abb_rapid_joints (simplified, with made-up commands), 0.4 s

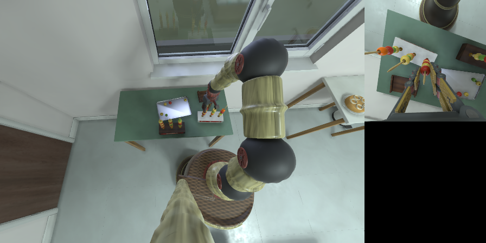R joints -12 17 44 96 0 22 -23, 511 102 193, 1 0 -100, -57 82 0, 28. Torso joints 378. Base. Camera 34 204 1083, 35 6 -93, 18 -98 0
MoveAbsJ [-11.7,16.8,44.0,95.8,0.4,22.4,-23.1], v10, fine, tool0;
g_MoveTo 27.5;
Set_torso [378.0];
Set_base [0.0,0.0,0.0];

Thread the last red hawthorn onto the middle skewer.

MoveAbsJ [-11.9,17.2,44.0,95.6,-0.3,22.5,-22.3], v10, fine, tool0;
g_MoveTo 42.7;
